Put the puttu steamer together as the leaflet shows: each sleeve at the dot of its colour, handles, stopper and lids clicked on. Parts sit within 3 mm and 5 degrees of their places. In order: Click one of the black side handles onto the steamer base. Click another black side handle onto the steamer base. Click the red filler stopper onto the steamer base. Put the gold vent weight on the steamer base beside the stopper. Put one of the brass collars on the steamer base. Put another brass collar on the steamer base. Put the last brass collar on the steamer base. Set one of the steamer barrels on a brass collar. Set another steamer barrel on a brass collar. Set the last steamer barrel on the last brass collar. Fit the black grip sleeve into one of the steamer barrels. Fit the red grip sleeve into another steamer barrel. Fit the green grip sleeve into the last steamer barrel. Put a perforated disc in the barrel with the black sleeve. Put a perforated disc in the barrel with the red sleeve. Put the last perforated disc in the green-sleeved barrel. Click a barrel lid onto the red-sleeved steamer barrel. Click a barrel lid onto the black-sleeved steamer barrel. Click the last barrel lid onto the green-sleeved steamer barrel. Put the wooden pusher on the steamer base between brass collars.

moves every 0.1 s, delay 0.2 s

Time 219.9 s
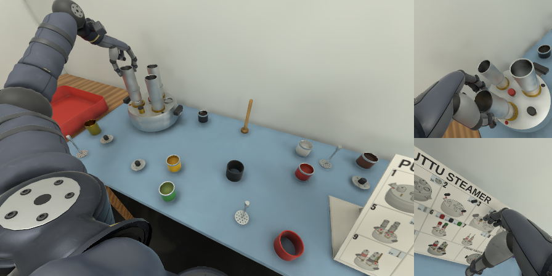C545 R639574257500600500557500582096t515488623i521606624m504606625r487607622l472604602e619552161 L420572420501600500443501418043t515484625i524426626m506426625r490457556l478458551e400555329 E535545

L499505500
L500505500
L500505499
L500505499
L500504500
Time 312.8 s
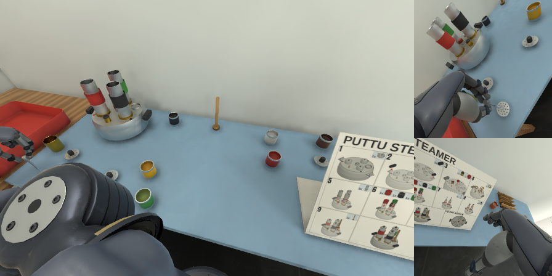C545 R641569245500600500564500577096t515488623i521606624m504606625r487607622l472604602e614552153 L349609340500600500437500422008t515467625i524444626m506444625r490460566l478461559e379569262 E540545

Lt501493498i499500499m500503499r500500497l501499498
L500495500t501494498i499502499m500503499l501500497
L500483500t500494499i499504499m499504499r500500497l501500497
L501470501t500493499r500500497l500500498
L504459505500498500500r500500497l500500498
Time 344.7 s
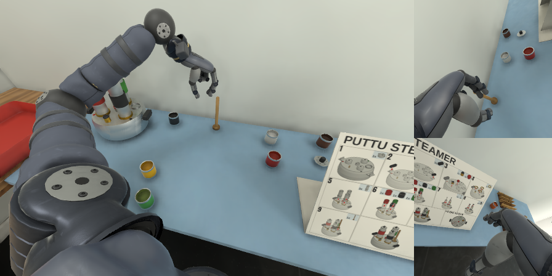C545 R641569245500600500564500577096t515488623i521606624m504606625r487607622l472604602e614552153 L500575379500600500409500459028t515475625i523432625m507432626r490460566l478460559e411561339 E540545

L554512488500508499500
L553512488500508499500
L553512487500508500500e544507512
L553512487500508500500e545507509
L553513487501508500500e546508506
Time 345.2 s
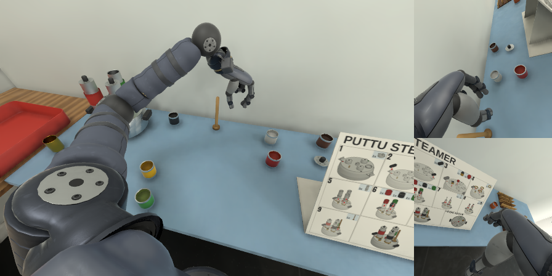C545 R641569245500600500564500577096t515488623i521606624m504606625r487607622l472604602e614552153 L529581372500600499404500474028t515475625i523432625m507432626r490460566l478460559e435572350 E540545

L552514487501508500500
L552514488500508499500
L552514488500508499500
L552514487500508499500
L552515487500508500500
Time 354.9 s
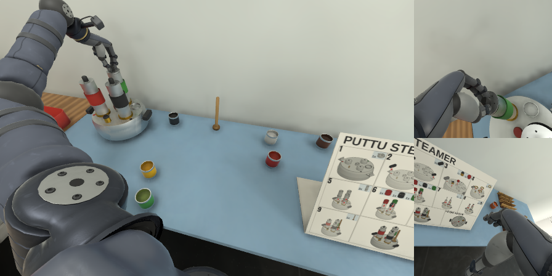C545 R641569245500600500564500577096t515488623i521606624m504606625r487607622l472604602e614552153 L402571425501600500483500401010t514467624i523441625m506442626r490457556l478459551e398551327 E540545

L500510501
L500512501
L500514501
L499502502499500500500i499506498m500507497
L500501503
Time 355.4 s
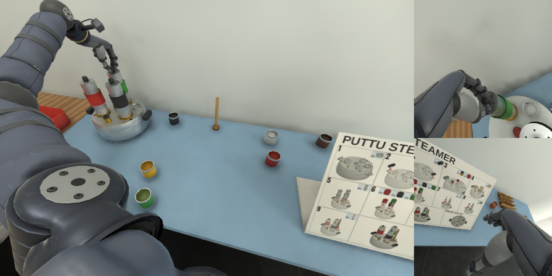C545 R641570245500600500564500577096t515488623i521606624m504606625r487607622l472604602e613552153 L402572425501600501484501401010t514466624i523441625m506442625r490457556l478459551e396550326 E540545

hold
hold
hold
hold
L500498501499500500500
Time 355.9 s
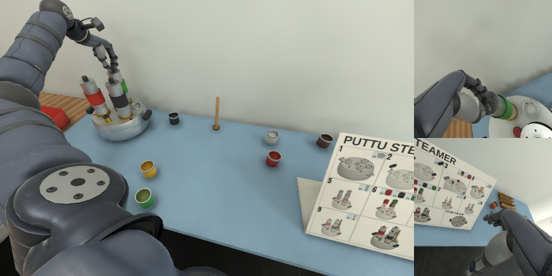C545 R641569245500600500564500577096t515488623i521606624m504606625r487607622l472604602e613552153 L402572425501600500484501401010t514467624i523441625m507442625r490457556l478459551e397550327 E540545

L500496500
hold
L500496499
hold
hold
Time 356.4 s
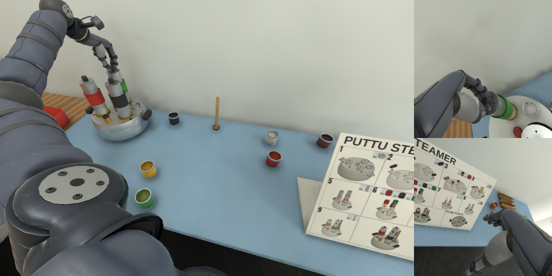C545 R641569245500600500564500577096t515488623i521606624m504606625r487607622l472604602e614552152 L402571424501600499484499401010t514467624i523441625m507442625r490457556l478459551e398551327 E540545

hold
L500501500t501491498i500504499m499505498
L500503499t500497499i500501499m500502499
Lt500501500i500499500m500499500
Lt500502500i499498500m500498500
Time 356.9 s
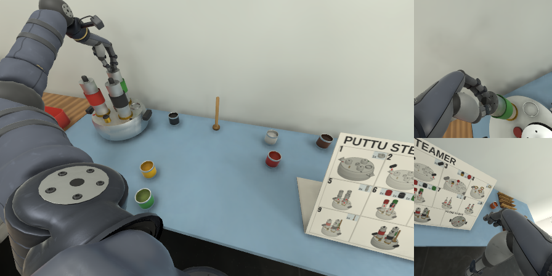C545 R641569245500600500564500577096t515488623i521606624m504606625r487607622l472604602e614552153 L402571424501600499484500401010t514467624i524441625m507442625r490457556l478459551e398551327 E540545

Lt500503500i499497500m500496500
Lt500504500i500496500m500496500
Lt500506500i500493500m500490500r500502504l500501504
Li500495500m500493500r500501503l500501503
Li500497500r500502507l501502506
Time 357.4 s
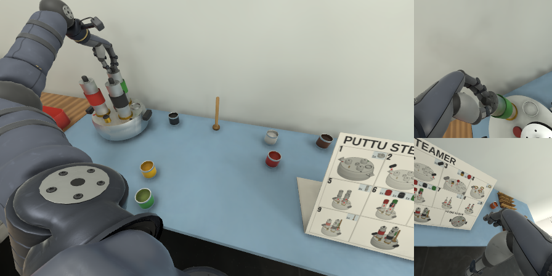C545 R641569245500600500564500577096t515488623i521606624m504606625r487607622l472604602e614552153 L402572424501600500484500401018t514470624i523437625m507438625r490457556l478459551e398551327 E540545

L501498500r500501504l500500503
L501487500t501500500r500500504l500500503
L503476499r500500502l500500502
L518476496500503500500r500500502
L535482493500505500500r500500502
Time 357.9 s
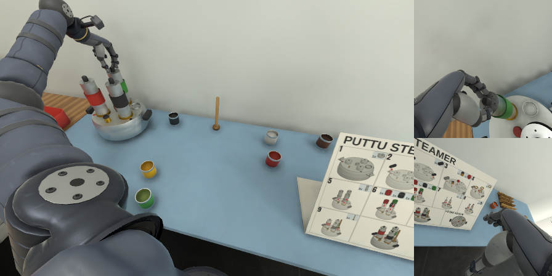C545 R641569245500600500564500577096t515488623i521606624m504606625r487607622l472604602e614552153 L403569424501600500484500401028t514475624i523432625m507431625r490459563l478460557e399551328 E540545

L546490491500506501500r500500502l501500501
L550497490500507501500
L551502490500507500500r500501501
L551504491500507499500l500501501
L551506491500508499500
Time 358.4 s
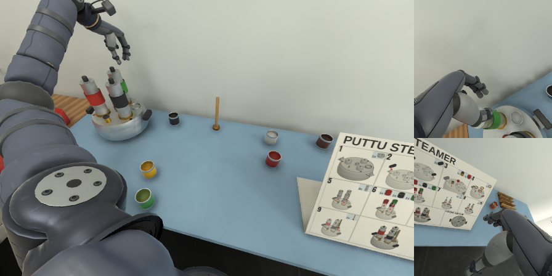C545 R641569245500600500564500577096t515488623i521606624m504606625r487607622l472604602e613552153 L421561421500600500475500403028t515475624i523432625m507431625r490459566l478460559e401552331 E540545

L552507490500508500500
L551508490500507500500
L551508490500507500500
L551509491499507500500
L550510491500507500500
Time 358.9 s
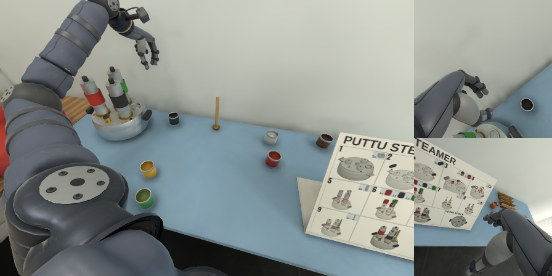C545 R641569245500600500564500577096t515488623i521606624m504606625r487607622l472604602e614552153 L448565416500600500462500407028t515475624i523432625m507431625r490460566l478461560e404555333 E540545

L550511491500507499500e517507513
L550511490500507499500
L550511490500507500500
L550514490500507500500
L550515491500507500500
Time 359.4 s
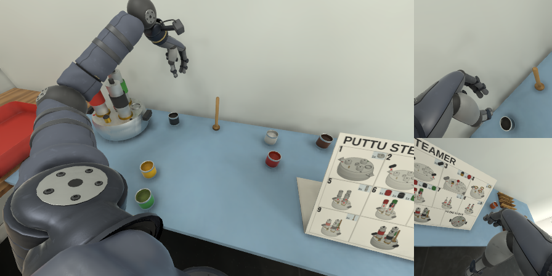C545 R641570245500600500564500577096t515488623i521606624m504606625r487607622l472604602e614552153 L476570411500600500450500413028t515475624i523432625m507431625r490460566l478461560e413560341 E540545

L548517491500507500500
L545518491500506500500
L540520492500506500500
L529519494
L517517497500502499500
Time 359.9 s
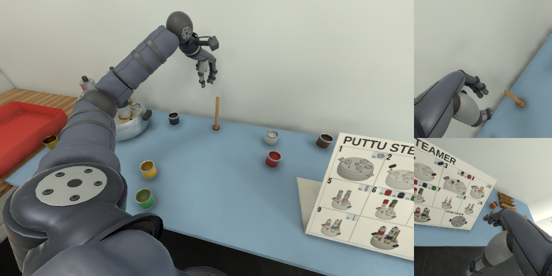C545 R641570245500600500564500577096t515488623i521606624m504606625r487607622l472604602e613552153 L502579405500600500440500420028t515475624i523432625m507431625r490460566l478461560e427567348 E540545

L508510499
hold
hold
hold
L499506500501501500500m500501500
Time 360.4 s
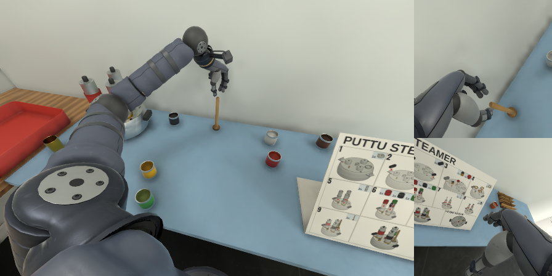C545 R641570245500600500564500577096t515488623i521606624m504606625r487607622l472604602e614552153 L511586404500600500437500423028t515475624i523432625m507431625r490460566l478461560e432570349 E540545

L499512500
L499516500
L499517500
L500514500
L500510500
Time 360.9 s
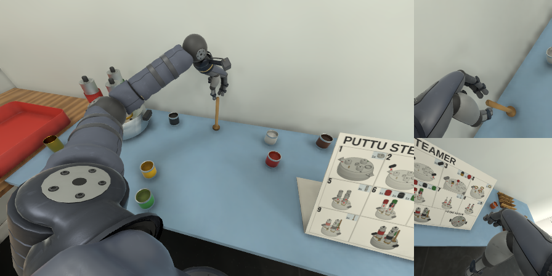C545 R641570245500600500564500577096t515488623i521606624m504606625r487607622l472604602e614552153 L511591404500600501436501423027t515475624i523432625m507432625r490460566l478461560e430572348 E540545

L500505500
L500502500
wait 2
Lt500495500i500505500m500505500
hold
Lt500495500i500505500m500506500
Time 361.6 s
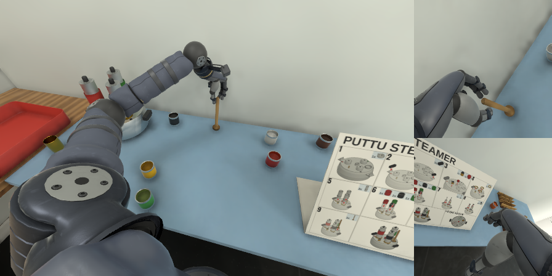C545 R641570245500600500564500577096t515488623i521606624m504606625r487607622l472604602e613552153 L511595404500600501436501423027t515475624i523432625m507432625r490460566l478461560e429573347 E540545

Lt500495500i500505500m500506500
Lt500496500i500505500m500506500
Lt500496500i500505500m500506500
Lt500495500i500505500m500506500
Lt499500500i500505500m500506500
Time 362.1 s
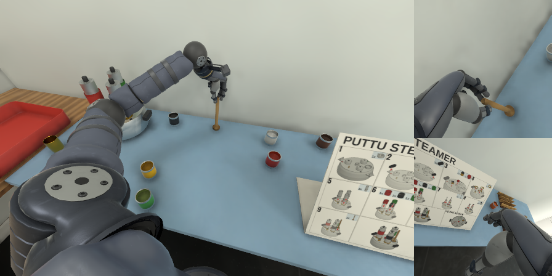C545 R641570245500600500564500577096t515488623i521606624m504606625r487607622l472604602e613552153 L511595404500600501436501423012t515467625i523440625m507441626r490460566l478461560e429573347 E540545

Lt500498499i500501499m500502499
Lt500493498i500502499m499503498r500500499l501499499
Lt501487496i499502498m499503497r500500497l501499497
Li499504499m499504498
L499494500m500505498r500500497l501500497
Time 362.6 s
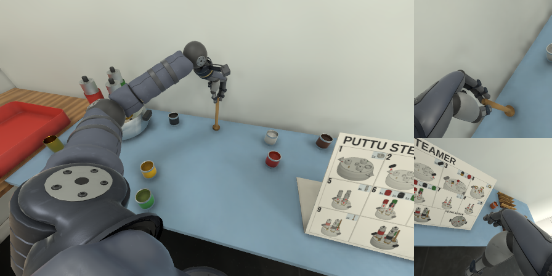C545 R641570245500600500564500577096t515488623i521606624m504606625r487607622l472604602e613552153 L511595404500600501436501423008t515467625i524443625m507445626r490460566l478461560e429573347 E540545

L498484500i499505499r500500497l501500498
L490475501t500493498l501500498
L476471503500500501500t500494499i499504499m500505498r500500497l500500498
L463472505l500500498
L456475506m500504498r500499498l500499498
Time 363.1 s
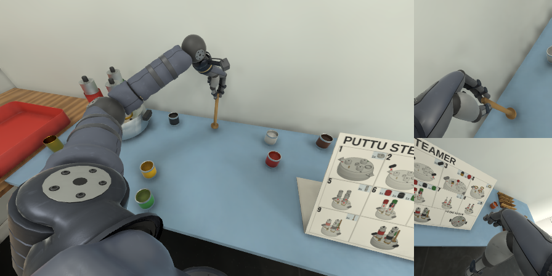C545 R641570245500600500564500577096t515488623i521606624m504606625r487607622l472604602e613552153 L509589404500600501436501423006t516464624i524443626m506444626r490460561l479460555e429571347 E540545

L453478506t500492498
L453480506
L453481506r500499499
L452482506
L451484506
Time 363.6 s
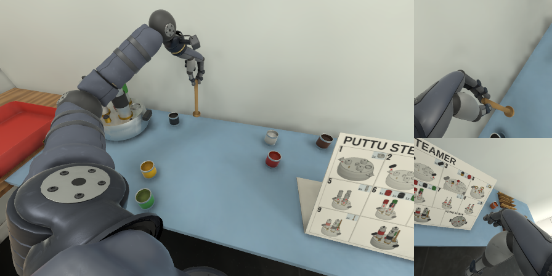C545 R641570245500600500564500577096t515488623i521606624m504606625r487607622l472604602e614552153 L486576407500600501436500423006t516465625i523443626m507445626r490459559l479459553e417564343 E540545

L451485506499500500500
L451486506
L451487506
L450488506
L449489506
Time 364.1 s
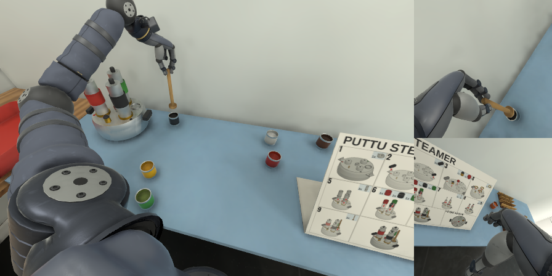C545 R641570245500600500564500577096t515488623i521606624m504606625r487607622l472604602e614552153 L460567411500600500436500423006t516465625i523443626m507445626r490459558l479459553e406557335 E540545

L449490507
L450492507
L452497506500499501500
L454503505
L464509504
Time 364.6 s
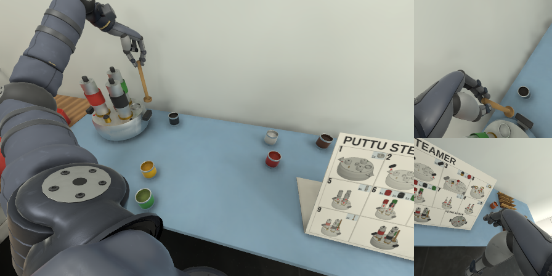C545 R641570245500600500564500577096t515488623i521606624m504606625r487607622l472604602e614552153 L433562414500600500436500423006t516465625i523443626m507445626r490459558l479459553e401553331 E540545

L481516502
L495516501
hold
Lt499492497m499504498r500499499l500499499
L500500500
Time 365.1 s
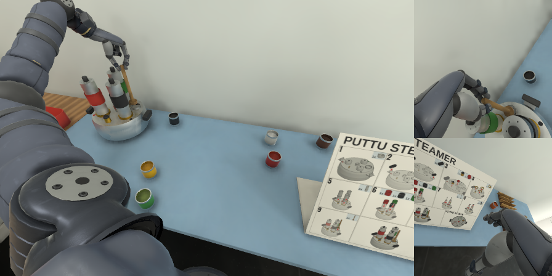C545 R641570245500600500564500577096t515488623i521606624m504606625r487607622l472604602e614552153 L418567416499600500437499423006t516465625i523443626m507445626r490459558l479459553e398551327 E540545

hold
L499502500500500499500
L500503499500500498500
L500504499500500498500
L499505500500500498500
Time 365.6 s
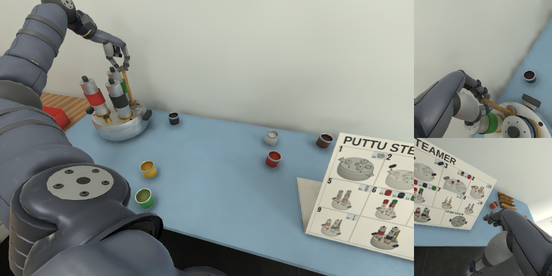C545 R641570245500600500564500577096t515488623i521606624m504606625r487607622l472604602e613552153 L418568416500600500437500423006t515465624i523443626m506445626r490458558l478458552e398550327 E540545

L499506500
L499506500
L500505500
L500506500t499492498i499505498r499500499
L500506501t500491498m500505498r499499499
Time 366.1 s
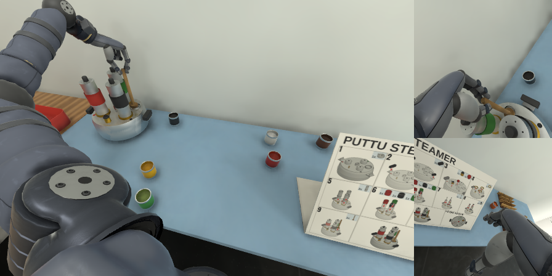C545 R641570245500600500564500577096t515488623i521606624m504606625r487607622l472604602e613552153 L417571416502600500437501423006t515465624i523443626m506445626r490458558l478458552e396548325 E540545

L500499501500500500500l500500499
Lr500499499
hold
hold
hold
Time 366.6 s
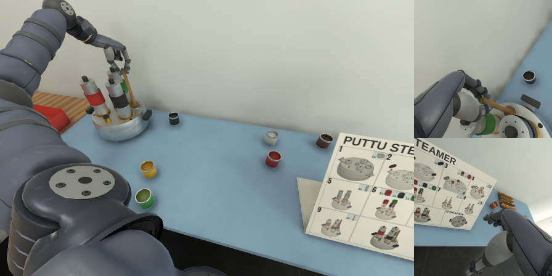C545 R641570245500600500564500577096t515488623i521606624m504606625r487607622l472604602e614552153 L417571416502600500437502423006t514465625i523444625m506445626r490457557l478458551e396548325 E540545

hold
L500497500t501492497m500504498
L500494500t501493498i499503499m500503499
L500495500r500501501l501500501
hold
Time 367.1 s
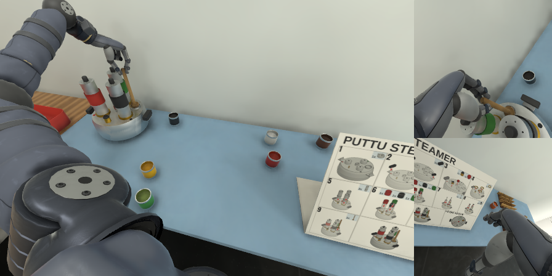C545 R641570245500600500564500577096t515488623i521606624m504606625r487607622l472604602e614552153 L418570416502600500437502423006t515465625i523444625m506445626r490457556l478458551e396548325 E540545

hold
hold
L500502500501501499500
L500504499502501499500
L499505498503500499500
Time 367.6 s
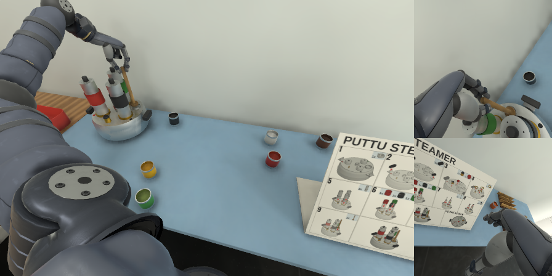C545 R641570245500600500564500577096t515488623i521606624m504606625r487607622l472604602e613552153 L417569416502600500437502423006t515465624i523443626m506445626r490458557l479458552e397549326 E540545

L499505498
L499505499
L500506501
L500505501
hold
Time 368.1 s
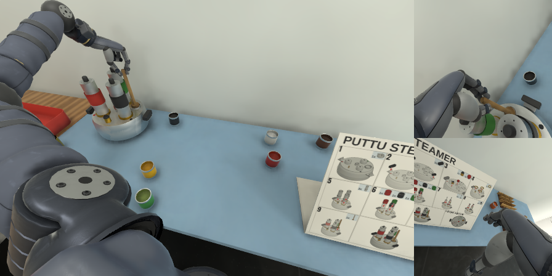C545 R641570245500600500564500577096t515488623i521606624m504606625r487607622l472604602e614552153 L417572416504600503436505423006t515465624i523443626m506445626r490458557l479458552e394546322 E540545

hold
Lt500496499i500503499m500502499
L500500500t500499500i500501500m500501500
Lt500501500i500499500m500499500
Lt500502500i499497500m500497500
Lt500503500i500496500m500496500
Lt500505500i500494500m500493500r500500501l500500501
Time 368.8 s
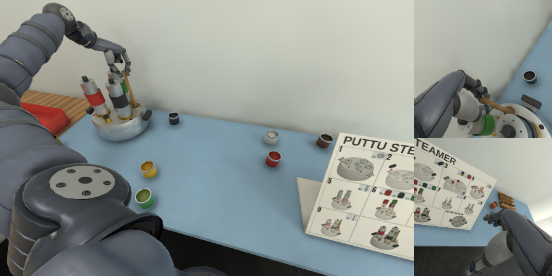C545 R641570245500600500564500577096t515488623i521606624m504606625r487607622l472604602e613552153 L417573416504600503436505423008t515466625i524442626m506444626r490458557l479458552e394546321 E540545

Lt500507500i500493500m500490500r500501504l500500503
Lt500505500
Lm500496500r500500504l501502505
Lr500499503
Lr500500502
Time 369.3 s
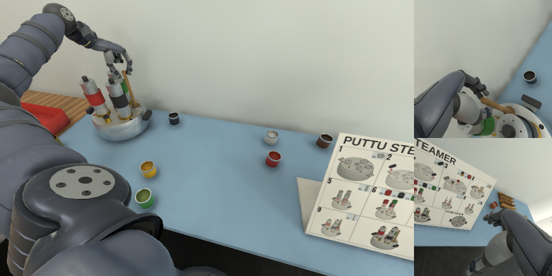C545 R641570245500600500564500577096t515488623i521606624m504606625r487607622l472604602e613552153 L417573416504600503436505423024t515473625i523434626m506434626r490459560l478459554e394546321 E540545

Lr500500502l500500502
L500497500l500500502
L500488500r500500502
L501478500r500501501
L501469500500500501500
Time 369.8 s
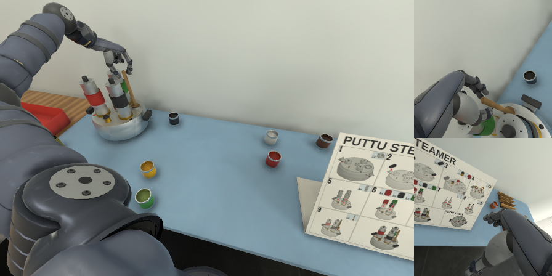C545 R641570245500600500564500577096t515488623i521606624m504606625r487607622l472604602e613552153 L417573416504600503436505423026t515474625i523433626m506433626r490458564l479460559e394546322 E540545

L500465500r500501501
L499465500
L500467500499500500500
L501472500
L501479499
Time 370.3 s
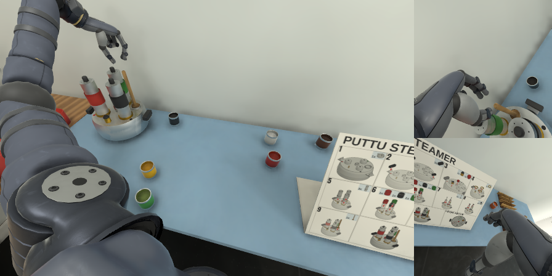C545 R641570245500600500564500577096t515488623i521606624m504606625r487607622l472604602e614552153 L417557416504600504436505423026t515474625i523433626m506433626r490460566l479461560e403554333 E540545

L501489499
hold
hold
hold
hold
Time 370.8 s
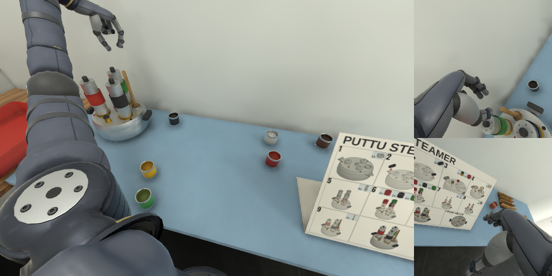C545 R641570245500600500564500577096t515488623i521606624m504606625r487607622l472604602e613552153 L417548416503600503436504423026t515474625i523433626m506433626r490460566l479461560e412551340 E540545

hold
hold
hold
hold
hold
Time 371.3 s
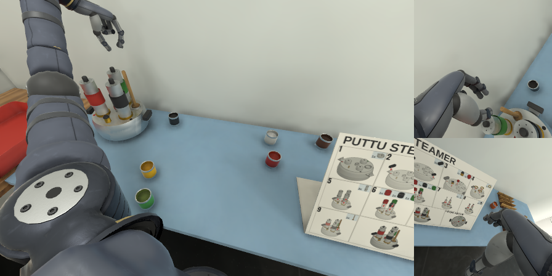C545 R641570245500600500564500577096t515488623i521606624m504606625r487607622l472604602e613552153 L418548416503600503436504423026t515474625i523433626m506433626r490460566l479461560e412551340 E540545

hold
hold
hold
hold
hold
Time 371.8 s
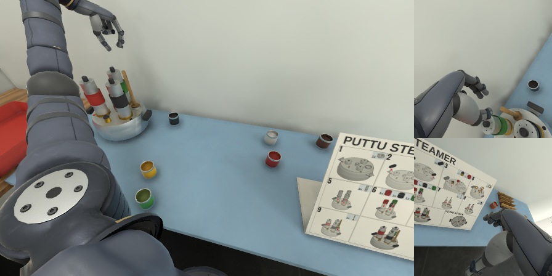C545 R641570245500600500564500577096t515488623i521606624m504606625r487607622l472604602e613552153 L418548416503600503436504423026t515474625i523433626m506433626r490460566l479461560e412551340 E540545

done
